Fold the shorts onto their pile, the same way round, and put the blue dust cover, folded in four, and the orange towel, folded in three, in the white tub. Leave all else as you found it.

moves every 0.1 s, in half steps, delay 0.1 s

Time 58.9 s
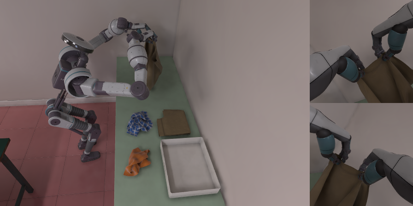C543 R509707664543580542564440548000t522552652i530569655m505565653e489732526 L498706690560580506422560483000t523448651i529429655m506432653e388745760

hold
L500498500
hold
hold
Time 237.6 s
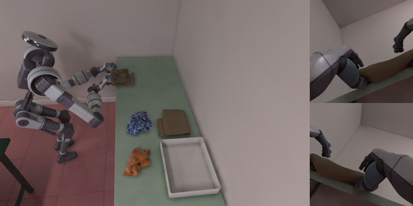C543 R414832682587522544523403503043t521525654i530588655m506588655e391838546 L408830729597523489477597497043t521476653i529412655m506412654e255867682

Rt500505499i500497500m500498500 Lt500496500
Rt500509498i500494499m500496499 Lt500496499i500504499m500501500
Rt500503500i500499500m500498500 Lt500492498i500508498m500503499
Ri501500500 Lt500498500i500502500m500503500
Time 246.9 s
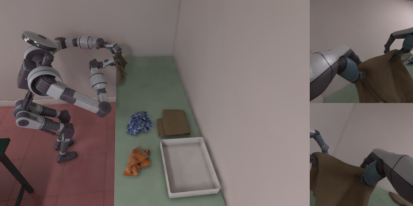C543 R429782684566563541566426508004t523547652i530572654m506571654e408819560 L423780729562565457436574519003t523453652i529429654m506430654e261778767

R508460494496498520500 L505460493505498520500
R511460495496496520500 L505458493505496520500
R511460495496496520500 L505460493508498521500
R512460492497498521500 L504460491508498521500
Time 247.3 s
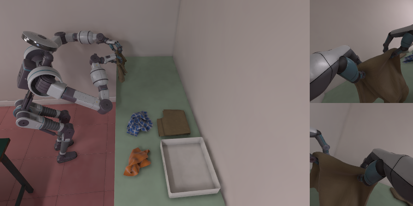C543 R430774682554573541576437512004t523547652i530572654m506571654e411814564 L424772728553575460425563521003t523453652i529429654m506430654e265764769

R511462490496498522500e514472524 L504462491506496521500
R511464490497496521500e514470520 L506464490505496520500
R511466490496496520500 L505466488505496520500
R513470491497494513500 L503472487504490513500
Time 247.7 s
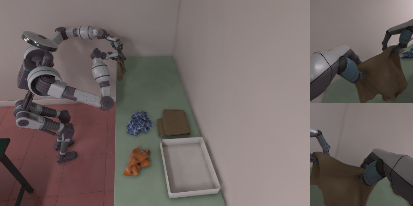C543 R432766681541582540585450515004t523547652i530572654m506571654e413809569 L424765726541584465416550522003t523453652i529429654m506430654e270752769

R513474489500492504500 L503474487503482505500
R512476487500492500500 L499474485501480502500e488458499
R511474486500492500500 L500474482500480500500e489458496
R512476485498492501500 L501476479501478502500
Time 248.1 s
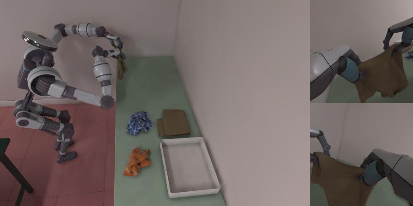C543 R435761678535584542586454520004t523547652i530572654m506571654e415806568 L425759723541586471412546512003t523453652i529429654m506430654e270743769

R517478485499492503500 L503480479499478503500
R517476485501490502500 L503476479499480503500
R516480483501490502500 L502480477499480503500
R517480480500492500500 L503480474501478502500
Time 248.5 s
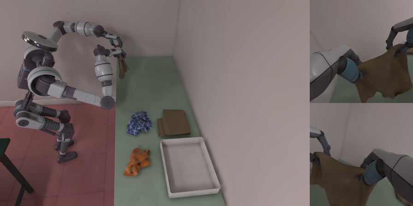C543 R438756675531585543585455526004t523547652i530572654m506571654e417803565 L426755719544587478411545497003t523453652i529429654m506430654e270736768

R518480478500492500500 L503482474501478502500
R518480478501492502500 L504480471501478502500
R519482479501490502500 L503482470501478502500
R520484477499490503500e505488470 L504484469501478502500e530478492
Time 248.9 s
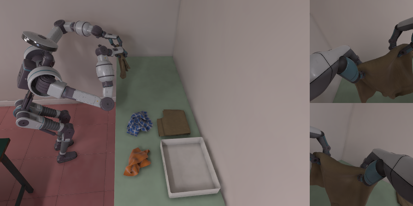C543 R441752671528585545584456532004t523547652i530572654m506571653e418802560 L426750714546587486412544482003t522453652i529429654m506430654e274732767

R520486477499492503500 L504486469499480503500e533476490
R521484474501492502500 L504486469501480502500e535476489
R521486476501490502500 L504488467501478502500
R521488476500492500500 L504490469501480502500
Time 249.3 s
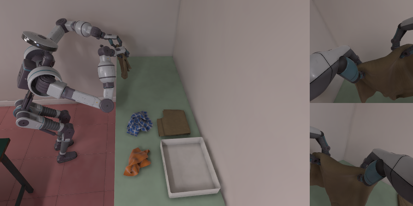C543 R446749666523585546582457538004t523547652i530572654m506571653e418800554 L427748708547588493415543468003t522453652i529429654m506430654e281728766

R518492478500492500500 L504490471501482502500
R513494482 L503494479501486502500
R510496488501496502500 L501496484501490502500
R504496496 L500498491
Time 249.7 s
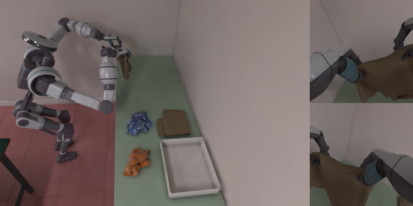C543 R449748661521586547580457542004t523547652i530572654m506571653e418799549 L428746702547588498419542458003t522453652i529429654m506430654e288724763

hold
hold
hold
hold
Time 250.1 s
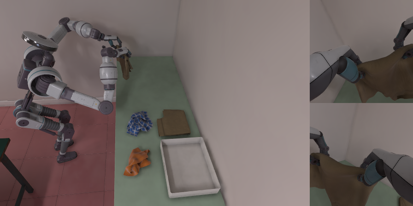C543 R450747661520586548580458542004t523547652i530572654m506571653e418799548 L428746702547588499420542457003t522453652i529429654m506430654e290723762

hold
hold
hold
hold
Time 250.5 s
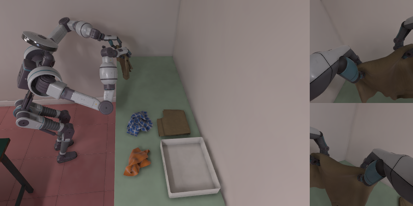C543 R450747661520586548580458542004t523547652i530572654m506571653e418799548 L428746702547588499420542458003t522453652i529429654m506430654e290723762

hold
hold
hold
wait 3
Re508474471
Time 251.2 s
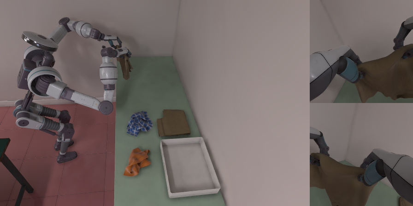C543 R450747661520586548580458542004t523547652i530572654m506571653e418799548 L428746702547588499420542458003t522453652i529429654m506430654e290724762

Re514450448
Re514440439
R499498498500500500500e513438442
Re510438444
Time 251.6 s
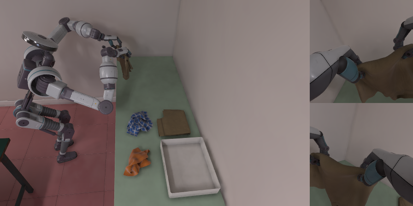C543 R450747661520586547580458542004t523547652i530572654m506571653e421791540 L428746702547588499420542458003t522453652i529429654m506430654e290723762

Re507438447
Re504436451
Re504438453
R499498498e501438457
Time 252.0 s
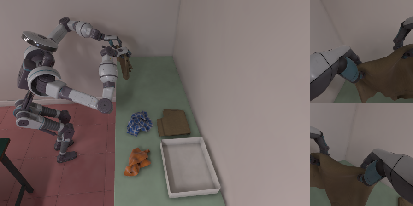C543 R450747661521586547580458542004t523547652i530572654m506571653e422778529 L428746702547588499420542458003t522453652i529429654m506430654e290723762

Re499438462
R500498500500498500500e497438463
Re496440470
Re495446473
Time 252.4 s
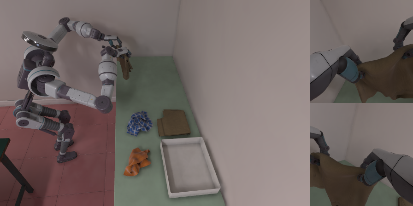C543 R450748661521586547580458542004t523547652i530572654m506571653e422764521 L428746702547588499420542458003t522453652i529429654m506430654e290723762

R499498498
hold
hold
hold
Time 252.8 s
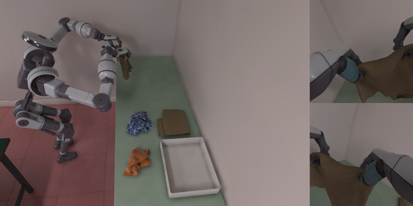C543 R449747661520586547580458542004t523547652i530572654m506571653e422757517 L428746702547588499420542458003t522453652i529429654m506430654e290723762

hold
B501498499
B503495498
B505492496
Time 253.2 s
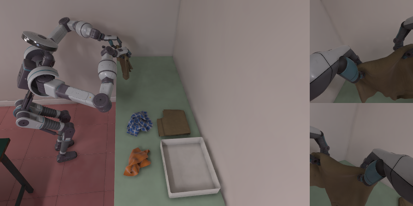C543 R450747661520586547580458542004t523547652i530572654m506571653e422757517 L428746701547588499420542458003t522453652i529429654m506430654e290723762

B506489494
B508486493
B510482491
B512479490
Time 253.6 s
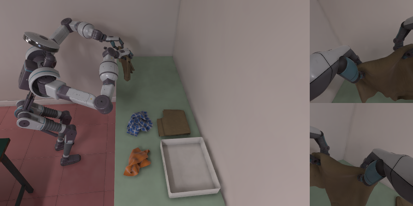C543 R455747655521586547581458541004t523547652i530572654m506571653e425757512 L434746696547588498419542459003t522453652i529429654m506430654e298723759

B513477488
B515474487
B516472486
B517470485
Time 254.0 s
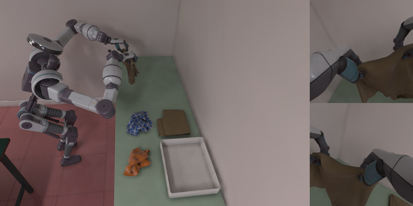C543 R467747642523586546582458538004t523547652i530572654m506571653e432757500 L448746684547588497418542462003t522453652i529429654m506430654e313723752

B518467484
B520465483
B521464482
B521463481
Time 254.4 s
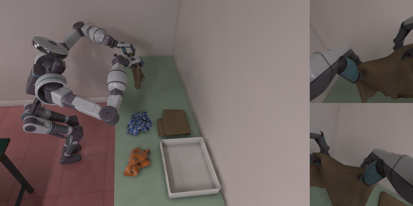C543 R482747624525586545584458534004t523547652i530572654m506571653e441757483 L465746666547588494416542466003t522453652i529429654m506430654e334723740

B521461480
B522461480
B522460480
B522460480
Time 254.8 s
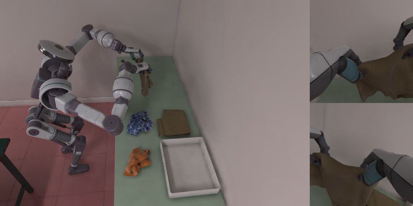C543 R500747600527586544586458529004t523547652i530572654m506571653e450757463 L485746644546588492414542471003t522453652i529429654m506430654e358723725

B522460480
B523461480
B522461481
B521462481
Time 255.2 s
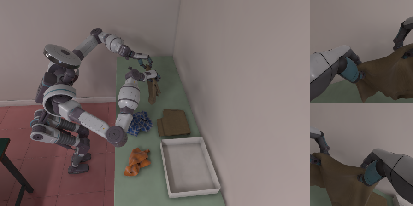C543 R516747575530586542587458524004t523547652i530572654m506571653e458757441 L504746619545588489412542476003t522453652i529429654m506430654e383723709

B521463482
B520465482
B519467483
B518468484
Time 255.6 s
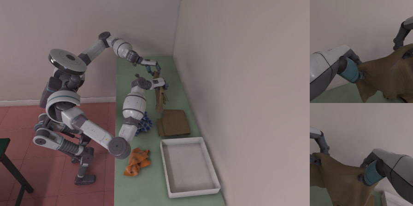C543 R531747551532586540589458519004t523547652i530572654m506571653e465757420 L521746596545588487411542481003t522453652i529429654m506430654e404723692

B517470486
B515473487
B514476487
B512478489
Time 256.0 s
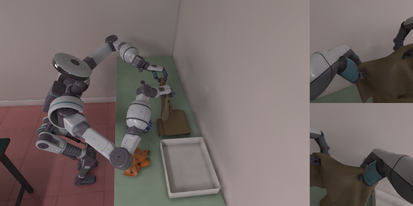C543 R541748531534586539589458515004t523547652i530572654m506571653e469757403 L533746576544588485410542485003t523453652i529429654m506430654e421723677

B511481491
B509484492
B507487493
B505491495
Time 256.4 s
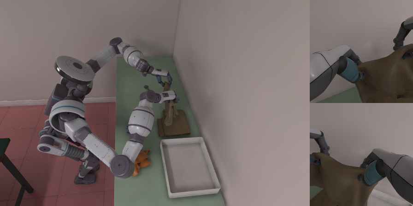C543 R547747517535586538590458513004t522547652i530572654m506571653e471757392 L541746563544588483410542488003t523453652i529429654m506430654e432723667

B504494497
hold
hold
hold
